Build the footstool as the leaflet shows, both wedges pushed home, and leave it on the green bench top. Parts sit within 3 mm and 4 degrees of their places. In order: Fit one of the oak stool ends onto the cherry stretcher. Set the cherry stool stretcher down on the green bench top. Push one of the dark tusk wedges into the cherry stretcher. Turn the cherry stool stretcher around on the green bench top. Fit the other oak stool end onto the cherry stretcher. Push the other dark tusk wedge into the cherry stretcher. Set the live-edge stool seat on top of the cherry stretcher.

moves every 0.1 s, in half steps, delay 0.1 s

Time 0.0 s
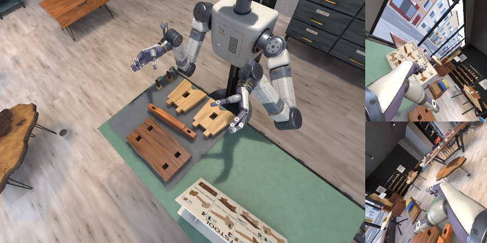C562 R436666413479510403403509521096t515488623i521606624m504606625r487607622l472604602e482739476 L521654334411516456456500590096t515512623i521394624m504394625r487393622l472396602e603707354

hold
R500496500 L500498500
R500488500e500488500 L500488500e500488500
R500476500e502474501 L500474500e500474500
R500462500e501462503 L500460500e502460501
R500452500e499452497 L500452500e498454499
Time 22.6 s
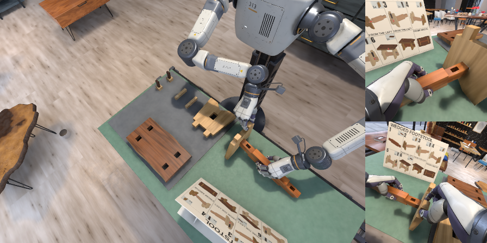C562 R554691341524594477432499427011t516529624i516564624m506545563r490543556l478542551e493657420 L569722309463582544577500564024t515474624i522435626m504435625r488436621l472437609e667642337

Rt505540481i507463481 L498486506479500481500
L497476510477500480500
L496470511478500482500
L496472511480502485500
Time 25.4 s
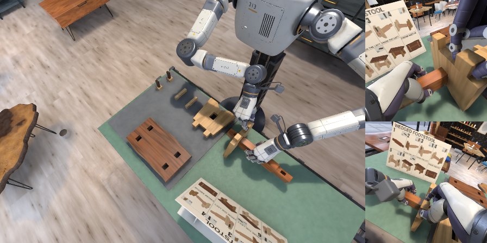C562 R554691341525594478435500424011t516528624i515564624m506545563r490543556l478542551e491657421 L558717322473591532577500564024t516474624i521435626m504436625r488437621l473439609e664640335

R501500498t500499500i500501500 L501496498505500504500
R499490502t500497500i499503500e492484498
R496478507t500500499i500502500e486474498
R487462515t500498499i500502500e475458500 L499498502
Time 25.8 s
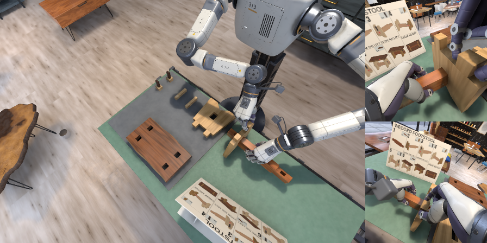C562 R554690341525594478435500424016t516525625i515567625m506545563r490543556l478542551e491656420 L558716322471589534577500564024t515474624i521435626m504436625r488437621l473439609e665640335

R475454524i500502500e466458508
R456466538t500498500e451470528 L496496505
R439488552t500498500i500500501m500499505r500498504l501498502e442492550 L496496505
R420504564500502500500t500499501i500500501m500499506r500499504l500499503e430506574 L494496504i499523492m501510496r500504499l499501500
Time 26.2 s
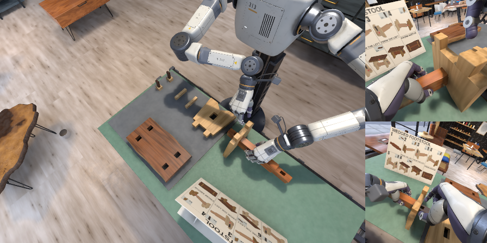C562 R548683346525594478435500424019t516523624i515569625m506545563r490543556l478542551e485649422 L558717323471590534577500564024t515474624i521435626m504436625r488437621l473439609e664640335

R409512571t499500500m500500506r500498507l500498506e425508589 L496498505
R404514576501504498500t499501500i499501500m500501504r500500504l500499503e425506602 L497496503
R401514577i500501500m500501503r500500503e427500613
R401514577499502497500m500500502r500500502l501500502e435498622
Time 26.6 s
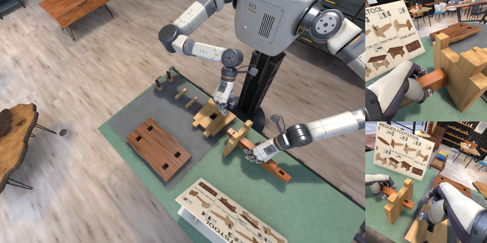C562 R530685360525594478434500425019t515523624i515570626m506545570r490541563l478539556e471650438 L557716323472590534577500564024t515474624i522435626m505436625r488437621l472438610e664640335

R403514578498502499500m500500502r500500502e444494627
R403516578m500500502r500500502e453492632
R403514578500502500500m500500502l500500502e462484635
R403516578r500499501e472480638
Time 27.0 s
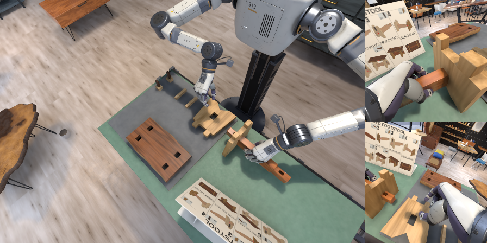C562 R511688374525594476433499426019t515523624i515570626m506544572r490541565l479539558e460649462 L557716323471590534577500564024t515474624i522435626m505436625r488437621l472438610e664640335

R403514578500502500500m500499501r500499501
R404514576500504500500m500499501
R404514576 Li498523491l501502499
R404514576501502498500
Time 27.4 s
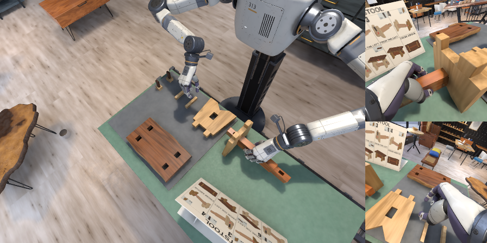C562 R492691389525594476431500427019t515523624i515570626m506543574r490540566l478539560e456645489 L557716323471590534577500564024t515474624i522435626m505436625r488437621l472438610e664640335

R402514575499502497500e520460620
R401514577e525454611
R403514578498502499500
R403514578500504500500
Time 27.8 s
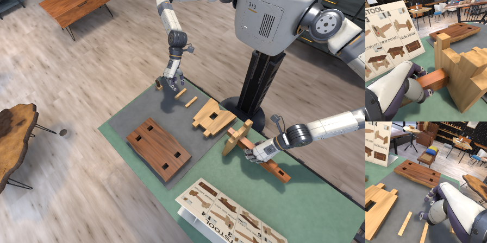C562 R473693404526593475431500428019t515523624i515570626m506543574r490540566l478539560e459638512 L557716323471590534577500563024t515474624i522435626m505436625r488436621l473438609e664640335

R404514576
R404520576
R408526575500502500500
R420534571
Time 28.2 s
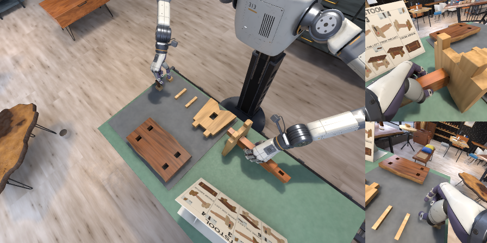C562 R455697418525593474429500429019t515523624i515570626m506543574r490540566l478539560e465632528 L557716323471590534577500563024t515474624i522435626m505436625r488436621l473438609e664640335

R435540563
R450540549500500500500
R462534538 L500498500
R475524525
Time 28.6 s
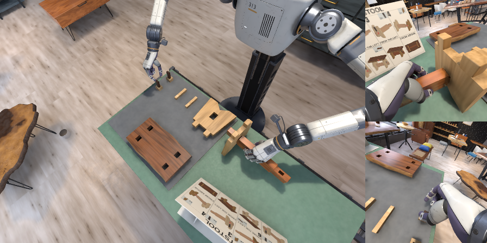C562 R443703429525593474429500430019t515523624i515570626m506543574r490540566l478539560e469630534 L557716323472590534577500563024t515474624i522435626m505436625r488436621l473438609e664640335

R484516516
R493508508
hold
hold
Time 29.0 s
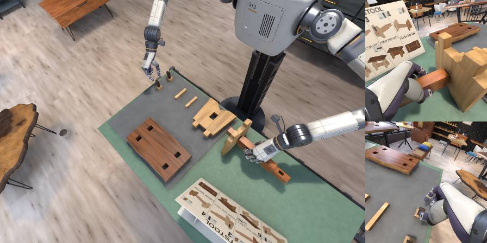C562 R439707432525593474429500430019t515523624i515570626m506543574r490540566l478539560e470630534 L557716323472590534577500563024t515474624i523435626m505436625r488436621l473438609e664640335

hold
R500510500
R499524502
R501540503
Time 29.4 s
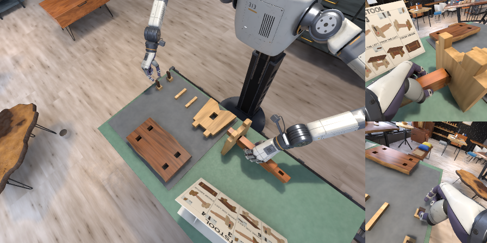C562 R439707432525593474429500430019t515523624i515570626m506543574r490540566l478539560e470630534 L557716323472590534577500563024t515474624i523435626m505436625r488436621l473438609e664640335

R499546502
R500540500
R499526502
R502512501
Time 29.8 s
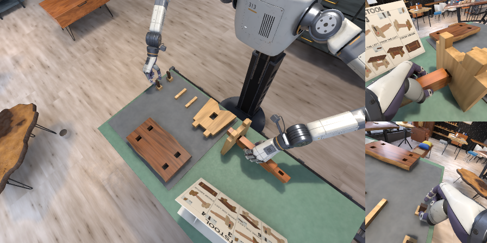C562 R439716432525593474429500430019t515523624i515570626m506543574r490540566l478539560e468633532 L557717323472590534577500563024t515474624i523435626m505436625r488436621l473438609e664640335

hold
R500500500
Rt500504500i500495500 Lt503459481i497524490m500509496
hold
Rt500504500i500494500
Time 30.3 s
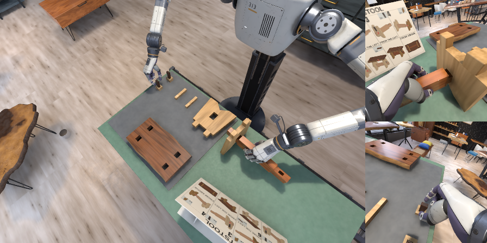C562 R440717433525593474429500430017t515524624i515569626m506543574r490540566l478539560e468634532 L557716323472590534577500563024t515474624i521435626m505436625r488436621l473438609e664640335

Rt500503500i500494500 Lt505459481i501522491
Rt500503500i500494500
Rt500503500i500494500
Rt500504500i501494500
